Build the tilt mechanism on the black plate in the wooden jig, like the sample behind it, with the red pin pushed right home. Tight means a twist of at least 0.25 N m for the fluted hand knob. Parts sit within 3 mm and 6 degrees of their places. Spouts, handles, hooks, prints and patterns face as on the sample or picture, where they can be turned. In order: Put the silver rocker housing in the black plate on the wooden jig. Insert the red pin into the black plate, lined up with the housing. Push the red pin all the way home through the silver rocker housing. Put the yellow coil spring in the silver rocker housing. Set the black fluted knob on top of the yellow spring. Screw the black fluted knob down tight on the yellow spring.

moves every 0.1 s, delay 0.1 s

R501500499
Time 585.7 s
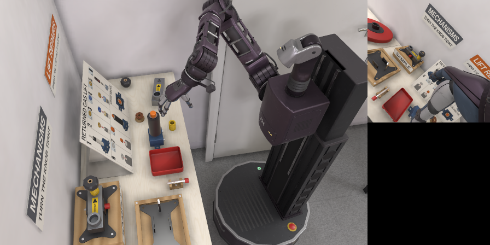C552 R495712433500600500405500467081t513490603i518589604m503590605r489590602l476588586e531666507

hold
Ri501500500r500491501l500498501
Rm501500500r500464495l502480506
Ri502500500m502500500r502446473l505455497
Rr502457456l506449473
Rl503468461
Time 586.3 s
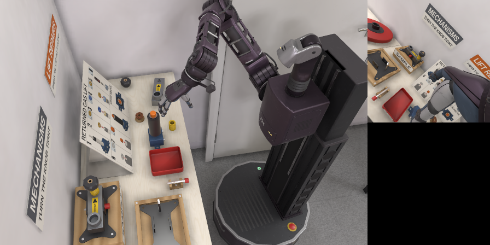C552 R495712433500600500405500467081t513490603i520589604m505590605r491536577l481542582e531666507

Rl502490471
Rl500500486
Rr500501496
R501497499l500501497
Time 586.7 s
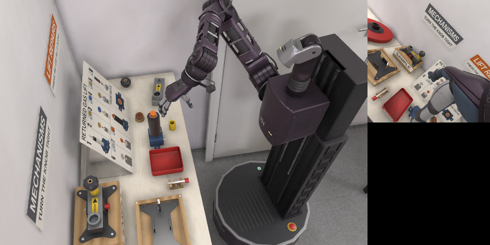C552 R495712433500600500405500467081t513489603i520589604m505590605r491533559l482532552e531666507

R501492499l500500499e500493500
R501485499e500485500
R501479499e500479500
R501474499e501477500
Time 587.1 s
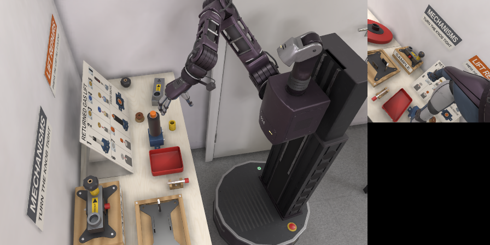C552 R495708433500600500405500467081t513489603i520589604m505590605r491534556l482533550e531661507

R501473499e501478500
R501476499e500479501
R501479499e500479501
R500479499e500479501
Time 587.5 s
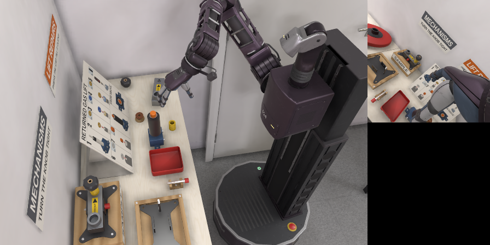C552 R495696433500600500405500467081t513489603i520589604m505590605r491534556l482532550e531652507

R501479499e500479501
R501480499e500479501
R501479499e500479501
R501478499e500479501
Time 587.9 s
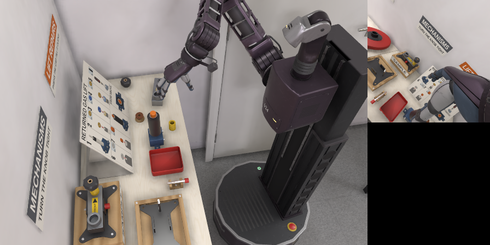C552 R495689433500600500405500467081t513489603i520589604m505590605r491534556l482532550e531643507

R501478499e500479501
R501481499e499479501
R501486499e498480501
R500492499
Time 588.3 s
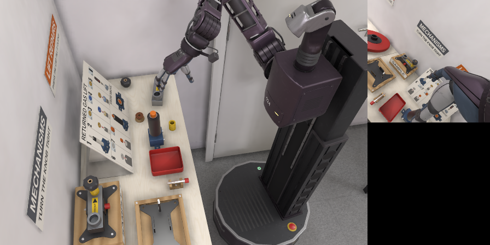C552 R495680433500600500405500467081t513489603i520589604m505590605r491534556l482532550e531634507

hold
R501500500
hold
hold
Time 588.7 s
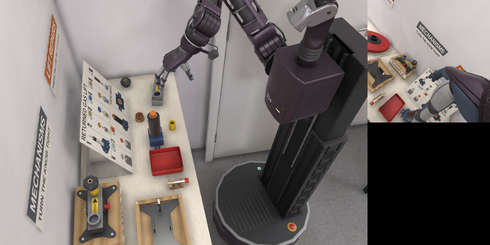C552 R495679433500600500405500467081t513489603i520589604m505590605r491534556l482532550e531633508

hold
B502501501
B510504503
B523510507
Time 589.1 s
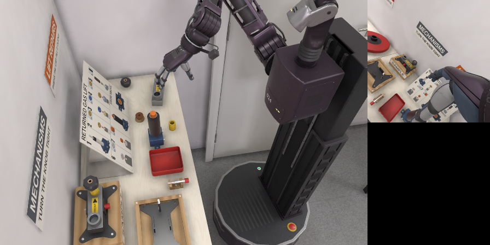C552 R494679431500600499406500467081t513489603i520589604m505590605r491534556l482532550e529633506

B537515512
B546519515
B553522517
B553523517
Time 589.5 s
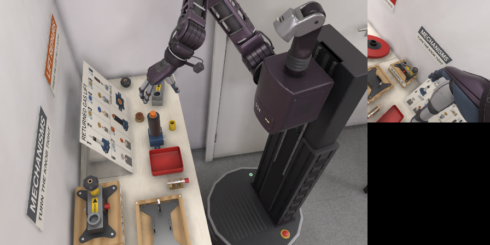C552 R477680409500600500407500462081t513489603i520589604m505590605r491534556l482532550e512633488

R502499500 B551522516
B544519514
B536515512
B523510508
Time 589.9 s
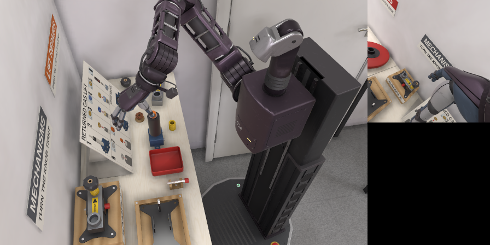C552 R465680391500600500409500459081t513489603i520589604m505590605r491534556l482532550e494633470

B510504503
hold
hold
hold
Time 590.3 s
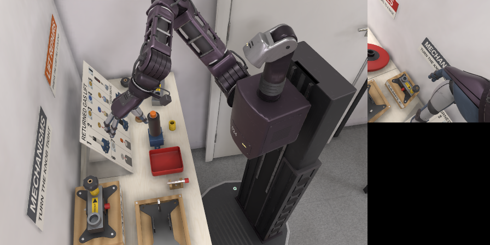C552 R464679390500600500409500458081t513489603i520589604m505590605r491534556l482532550e492633468

hold
hold
hold
hold
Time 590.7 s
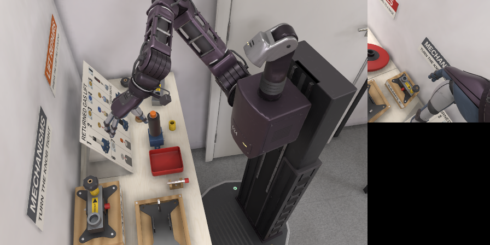C552 R463679389500600500409500458081t513489603i520589604m505590605r491534556l482532550e492633467

R502505508500498500500t500504501i500495501m500495500
R502513517500496499500t500505501i500492501
R502520527501493499500m500495500
R502524535501491499500t500506500i500496500m500495500
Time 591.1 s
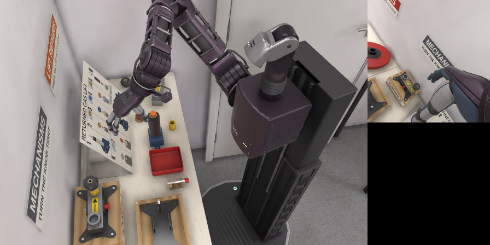C552 R464684396501600500411501454077t513494604i520581605m505585605r491534556l482532550e491637475

R502528540501490498500m500495500
R503531544501489498500t500510501i500495500m500495500r500500499l501500499
R503533545502489498500t500502500i500499500m500499500l501500500
R503533546502489498500t500499500i500501500m500499500
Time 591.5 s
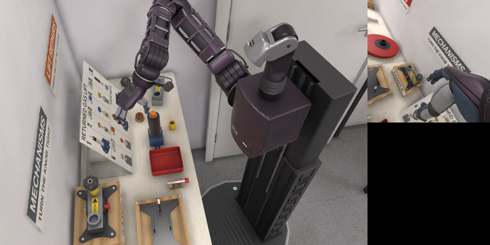C552 R465697414503600502420503441064t513502605i520577605m505579605r491534555l482532550e491653495

R503533545502489498500
R503533545502489499500i500501500
R503533545502489499500
R503533545502489498500
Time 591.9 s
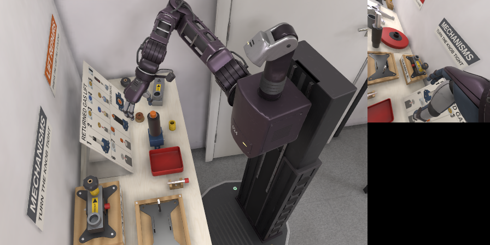C552 R466710433505600504430506429068t513499604i520580605m505579605r491534555l482532550e498678512

R502533545503488498500
R502533545503488499500e537549521
R502532545502489499500e541534517
R503532547503489499500e542522514
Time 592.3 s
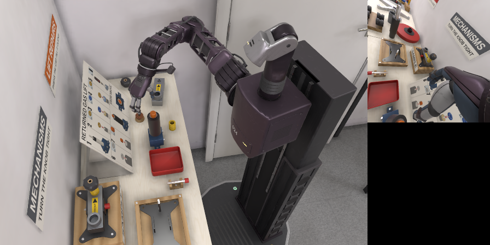C552 R467724453506600507443509419068t513499604i520580605m505579605r491534555l482532550e513698521

R502532546503489499500e540512512
R502533545503489499500e535502509
R502533545503488499500e531494508
R502532545503488500500e525490506
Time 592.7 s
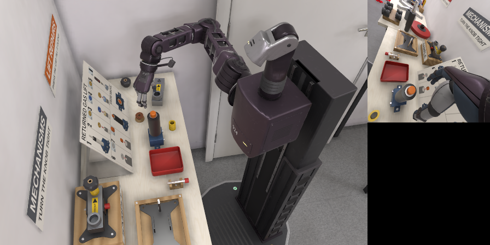C552 R468739474506599512459513410068t513499604i520580605m505579605r491534555l482532550e527700525

R502533546503488500500e519491504
R502533546502488499500e513491503
R502533545502488499500
R501533545503489500500
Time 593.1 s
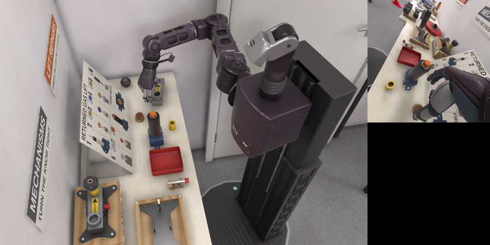C552 R469752492505599514472515405068t513499604i520580605m505579605r491534555l482532550e533697526

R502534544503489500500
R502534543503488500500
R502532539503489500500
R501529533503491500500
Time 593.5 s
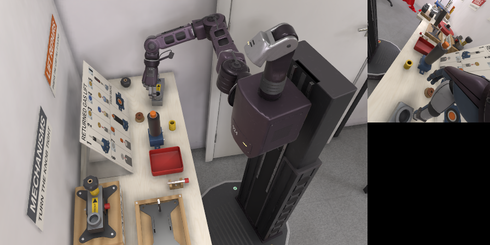C552 R470766510503598518487518403068t513499604i520580605m505579605r491534555l482532550e531698525

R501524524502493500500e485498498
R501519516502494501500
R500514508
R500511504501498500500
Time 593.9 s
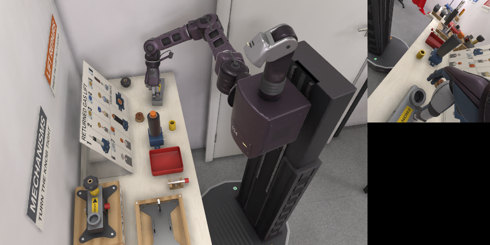C552 R470775518501598520495520402068t513499604i520580605m505579605r491534555l482532550e526697525

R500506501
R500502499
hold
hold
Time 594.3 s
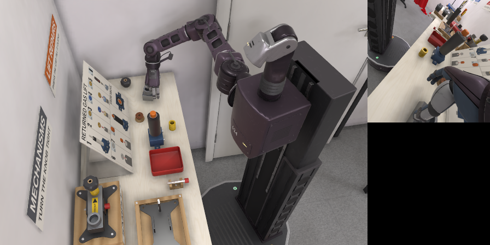C552 R470776519501598521496521402068t513499604i520580605m505579605r491534555l482532550e525698525

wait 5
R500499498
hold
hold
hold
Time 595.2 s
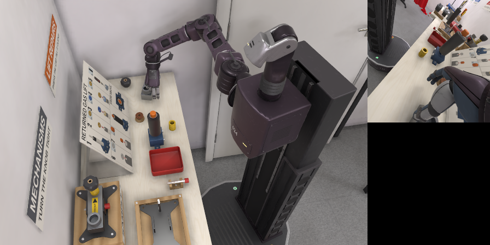C552 R470776518501598521496521402068t513499604i520580605m505579605r491534555l482532550e525698525

R493496504500501500500
R485493510500503500500
R477491514500504500500e476494493
R473492516500505500500e467493491
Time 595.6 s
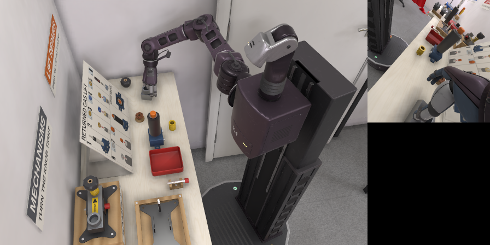C552 R463773523502598520492520402068t513499604i520580605m505579605r491534555l482532550e520697523

R476496514501504500500e469493489
R483502511501503500500e473497490
R490506506
R496508502500501501500
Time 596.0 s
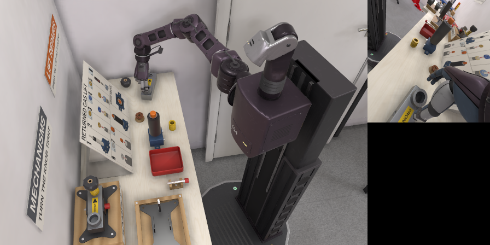C552 R456775527503598520488520403068t513499604i520580605m505579605r491534555l482532550e509695519

R499505500
hold
hold
hold
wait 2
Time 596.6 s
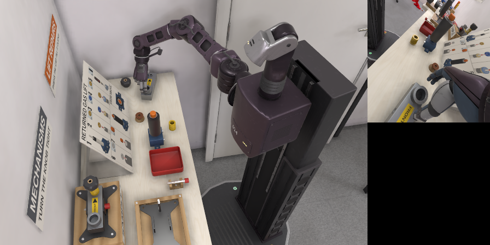C552 R456776528502598520488520403068t513499604i520580605m505579605r491534555l482532550e507695519

hold
R501505498
R500511498
R500515499501501499500
R500517499
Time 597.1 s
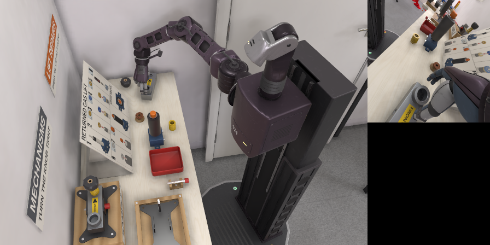C552 R456780528503598520487521403068t513499604i520580605m505579605r491534555l482532550e504696517

R501516499
R501514498
R501510498
R501507499e496508496
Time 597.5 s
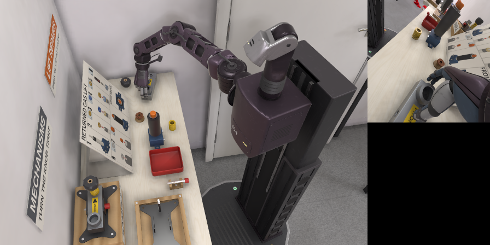C552 R456787528503598521487521403068t513499604i520580605m505579605r491534555l482532550e499698514

R501504498
R501501499
hold
hold
hold
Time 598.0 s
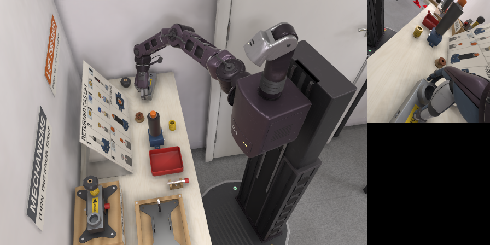C552 R456788528503598521487521403068t513499604i520579605m505579605r491534555l482532550e499699513

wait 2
Rt500505500i500495500m500495500
hold
Rt500505500m500495500
Rt500505500i500495500m500495500
Rt500505500m500495500
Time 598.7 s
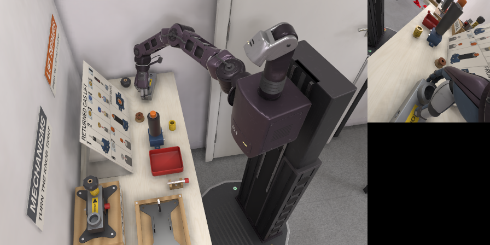C552 R456788528503598521487521403057t513505605i520574605m505573605r491534555l482532550e499699513

Rt500505500i500495500m500495500
Rt500504500i500495500m501500500
Rt500504500i500499500m500501500
Rt500504500i500501500
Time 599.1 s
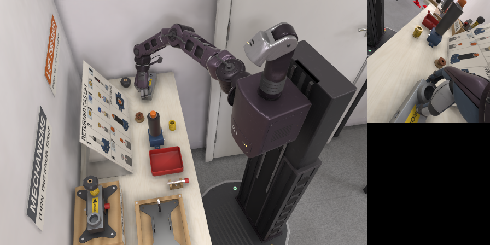C552 R456787528503598521487521403048t513512605i520572605m505572605r491534555l482532550e499699513

Rt500504500
Rt500504500
Rt500499500
Rt501516497i499491499m500491498r500500499l500500499
Rt503533490i499482498m500482496r500500497l500500498
Rt505544481i498476495m500477493
Rt504543481l501500498
R501497498t504544479i498474494m499476492r500500498l501501498
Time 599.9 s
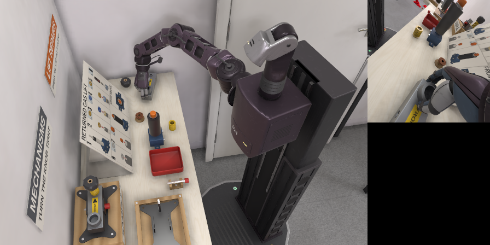C552 R456787528503598521487521403042t514515604i519569605m506570605r491534553l482533548e499699513

R501492498m499476493r500500498
R501484496r500500498l500500498
R502474492
R505464483501499500500t504542480m499475492r500500498l500500498
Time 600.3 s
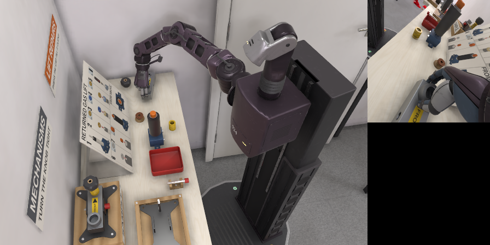C552 R456784527503598520487521403041t514516604i520569605m506570605r492534551l482533546e504696517

R507459473500498500500
R508457464501497500500
R510458459501497500500r500501498l500501499
R510460455501498500500
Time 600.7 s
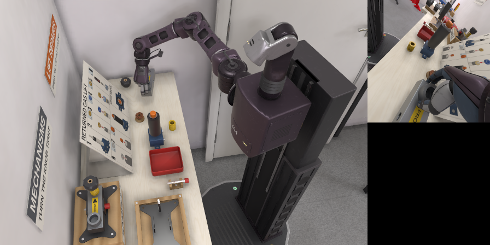C552 R459768515502598521490521403041t514516604i519568605m505570605r492534549l482533544e518692523

R511462453500498500500
R511463452500497500500
R511464452500497499500
R511465452501498499500t503543479r500501499l500501499
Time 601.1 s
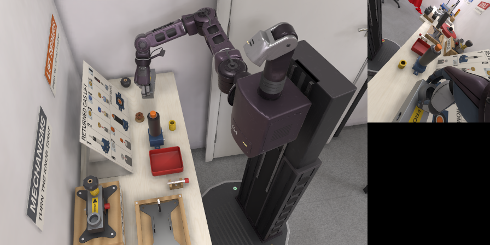C552 R463753497501598521493521402041t514516604i519568605m505570605r492535548l482534544e524690525

R511465452500498499500
R511466451500497500500
R511467449500497500500e486493495
R511471448500498500500
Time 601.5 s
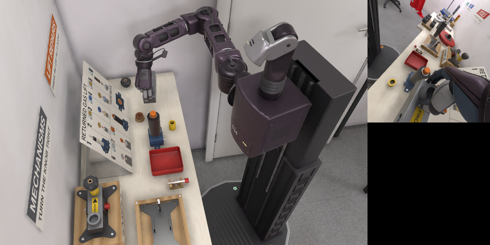C552 R467739477500598521497521402040t512516604i519568605m505570605r492536547l482535543e521688524

R512474447500498499500
R511479446501497499500
R510486444501497500500
R510494442500498500500
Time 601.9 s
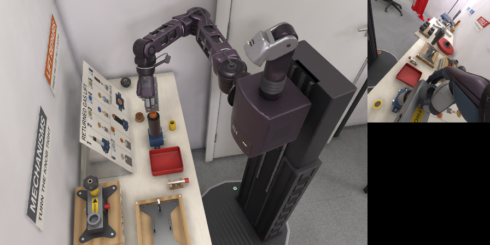C552 R472730456500598521500521402040t512516604i519568605m505570605r492536547l482535543e508689519

R510500441500498500500
R509505441500498500500
R508508441500497500500e452505461
R507510442
